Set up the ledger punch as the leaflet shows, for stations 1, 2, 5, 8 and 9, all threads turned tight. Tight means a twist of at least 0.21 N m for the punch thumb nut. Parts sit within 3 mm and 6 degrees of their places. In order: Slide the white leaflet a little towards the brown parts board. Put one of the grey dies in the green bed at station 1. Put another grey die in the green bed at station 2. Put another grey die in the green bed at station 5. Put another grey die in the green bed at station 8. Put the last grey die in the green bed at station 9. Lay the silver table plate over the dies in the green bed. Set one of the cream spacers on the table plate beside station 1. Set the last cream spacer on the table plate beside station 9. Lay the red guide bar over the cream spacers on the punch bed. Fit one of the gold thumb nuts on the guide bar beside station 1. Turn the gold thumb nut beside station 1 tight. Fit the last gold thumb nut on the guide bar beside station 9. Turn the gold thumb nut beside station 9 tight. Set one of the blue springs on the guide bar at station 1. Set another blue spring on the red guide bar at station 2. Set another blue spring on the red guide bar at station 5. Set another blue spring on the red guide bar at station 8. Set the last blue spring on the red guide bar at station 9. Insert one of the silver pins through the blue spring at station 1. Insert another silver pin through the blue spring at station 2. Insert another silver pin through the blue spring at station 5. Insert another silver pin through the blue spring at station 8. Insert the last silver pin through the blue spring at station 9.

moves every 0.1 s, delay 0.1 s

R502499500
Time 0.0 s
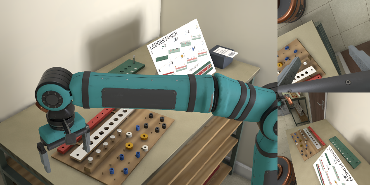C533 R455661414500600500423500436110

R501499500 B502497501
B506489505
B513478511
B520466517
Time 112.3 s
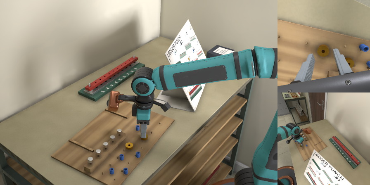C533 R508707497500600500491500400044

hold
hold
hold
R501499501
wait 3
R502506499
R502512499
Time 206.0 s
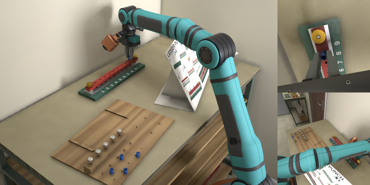C533 R490699640500600499582500443015

R500504499
R500502499
R500501499
hold
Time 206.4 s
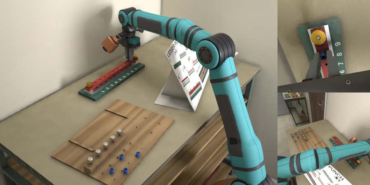C533 R490701640500600499582499443015

hold
R500499499500500500513
hold
hold
hold
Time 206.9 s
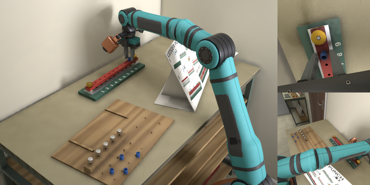C533 R490701640500600499582500443028

R500497499
R500489499
R501479496
R502469485
R503464469500501500500
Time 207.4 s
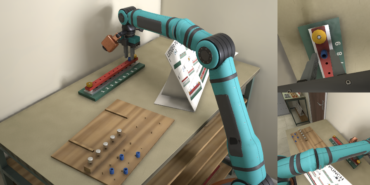C533 R490699640500600499582500443028

R504467448500503500500
R504474432500505500500
R505482421500507500500
R506486419500508500500
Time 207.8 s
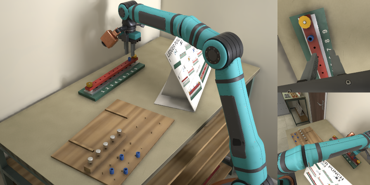C533 R491688626500600499581500441028

R506491418500508500500
R506493419500509500500
R506496418500509500500
R506497418499510500500
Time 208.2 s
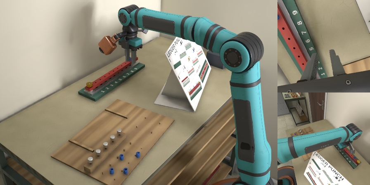C533 R493685598500600500574500433028

R506499418499510501500
R506500419499511501500
R507501419499511501500
R507502419499511500500
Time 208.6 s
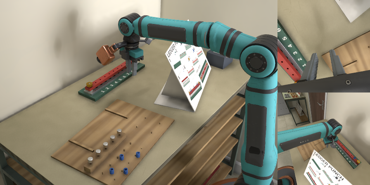C533 R495685570500600500566500425028

R506504418499510500500
R506505418499510500500
R506506419499510500500
R506507419499511501500
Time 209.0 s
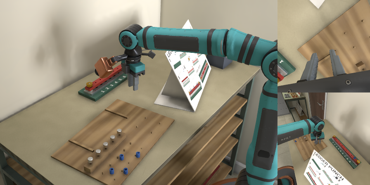C533 R497686542500600500556500417028

R506509419499510501500
R506510419499510501500
R506512420499509500500
R506514420499508500500
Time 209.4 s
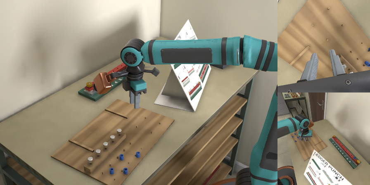C533 R499689514500600500545500411028

R506518421499507500500
R506521424499506500500
R505524435
R504525447
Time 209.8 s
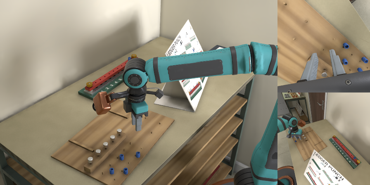C533 R501695487500600501537500407028

R503524465499501501500
R501520479
R501512491
hold
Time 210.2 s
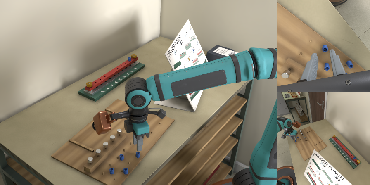C533 R502704472500600500535501406028

R501500500
hold
hold
hold
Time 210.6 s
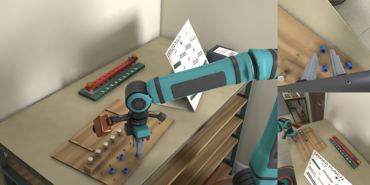C533 R502706472499600500535500406028

hold
R502499501
hold
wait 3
R501505501
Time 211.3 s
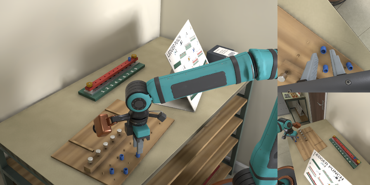C533 R502706472499600500535500406028

R501512501
R501516501
R500514500
R501510500
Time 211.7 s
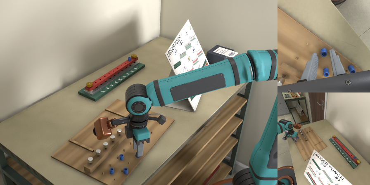C533 R502710472500600500535500406028

R501507500
hold
R501501500500500500472
hold
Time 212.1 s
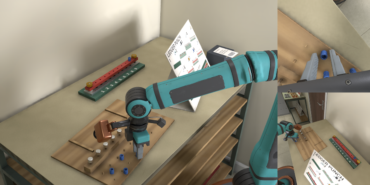C533 R502712472499600500535500406028

hold
hold
R501498500
R501492500
R501483502
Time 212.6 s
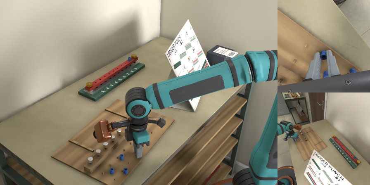C533 R502712472500600500535500406014

R499471514
R498463531500499500500
R495462552500497500500
R494466568500494500500
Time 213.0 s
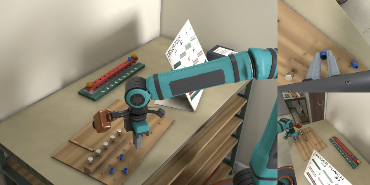C533 R502703478500600499535500406014

R493473578501492500500
R493478582501491500500
R493482583501491499500
R493485584501490500500
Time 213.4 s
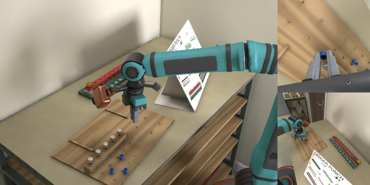C533 R499694504500600499543499410014

R493487584501490500500
R493489584502489500500
R492490584502489500500
R492492585502488500500
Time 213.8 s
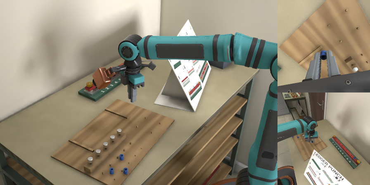C533 R496690533500600499554499416014

R492493585501488500500
R492495585501488499500
R492496585501488499500
R492498585501489500500
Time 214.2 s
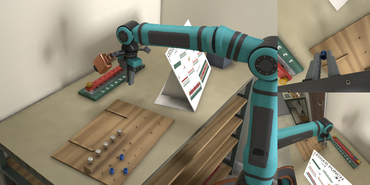C533 R493687562500600499565499424014

R492499585501489500500
R492501584501490500500
R492503584501490500500
R492505584501491500500
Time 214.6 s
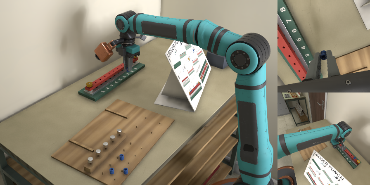C533 R489687591500600499575499433014

R492509583501491500500
R492513581501492500500
R493518571
R495521559501497500500
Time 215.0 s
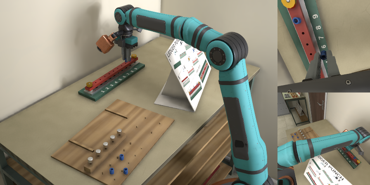C533 R486691620500600499581500441014

R497521538
R498519522
R499512508
hold
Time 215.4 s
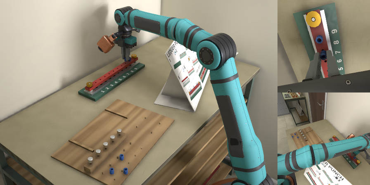C533 R485698633500600499582500443014

hold
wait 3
R500499498
R499498497
hold
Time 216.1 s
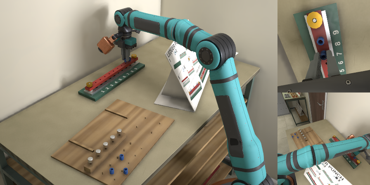C533 R485699634500600500582500443014

R500498498
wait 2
R500501499
R500503499
R500505499
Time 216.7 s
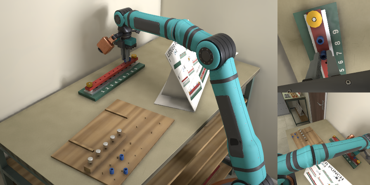C533 R485699633500600500582500443014

R500504499
R500502498
R500501499
hold
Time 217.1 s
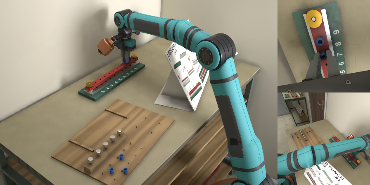C533 R485701633500600500582500443014

hold
R501500499500500500514
hold
hold
hold
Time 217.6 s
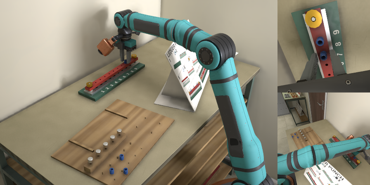C533 R485702633500600499582500443028

R500493499
R500484499
R500473491
R501465476500501500500
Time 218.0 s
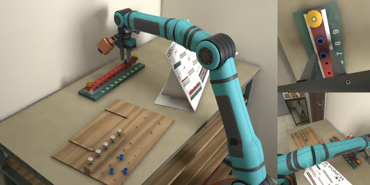C533 R485699633500600499582500443028

R501464455500503500500
R501469435500506500500
R501477421500508500500
R501485415500510500500
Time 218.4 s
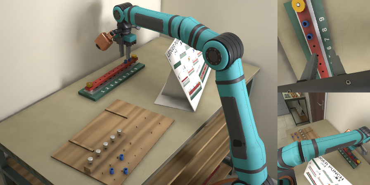C533 R485688618500600500579500439028

R501490414500511500500
R501493414500512500500
R502495414499513500500
R502497413499514500500
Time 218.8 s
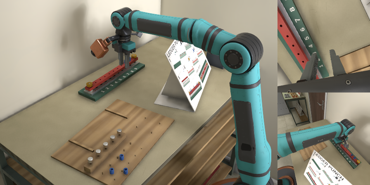C533 R485685588500600500571500429028

R502499413499514500500
R501501413499515500500
R501502414499515500500
R502504414499515501500
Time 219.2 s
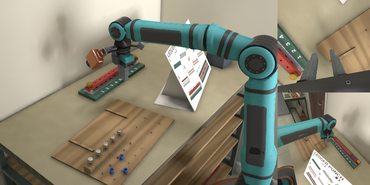C533 R486685559501600500557500418028

R502505414500515501500
R502506414500515501500
R501508414499514500500
R501510415499514500500
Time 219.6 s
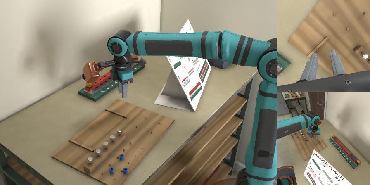C533 R486687529500600501542501409028

R502512415499513500500
R502513415499512501500
R502516416499511501500
R501519417499510501500
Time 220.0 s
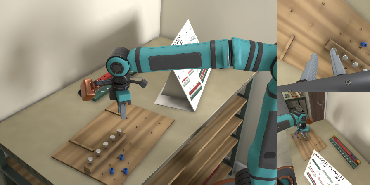C533 R487691500500600501527501404028

R501523424499508500500
R501526434499505500500
R502526451499503500500
R501524469
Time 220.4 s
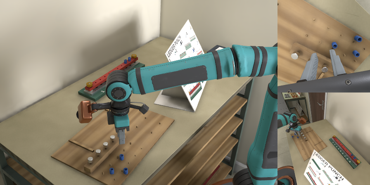C533 R487700474500600501519501402028

R501518484
hold
hold
hold
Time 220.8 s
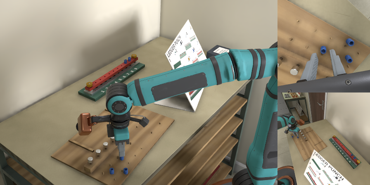C533 R487706468500600500518500402028

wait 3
R502499501
R502499502
hold
hold
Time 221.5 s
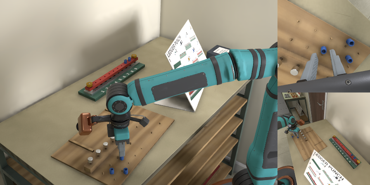C533 R487706469500600500518500402028

hold
R501505500
R501512500
R501516500
R501515500
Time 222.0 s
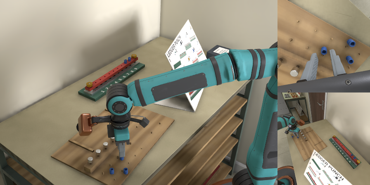C533 R487707469500600500518500402028

R502510500
R501506500
R501503500
R501501500499500500472
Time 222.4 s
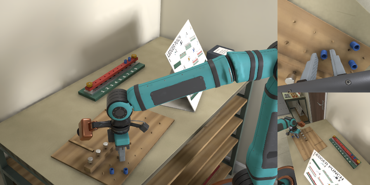C533 R487712469500600500518500402028

hold
hold
hold
R501497500
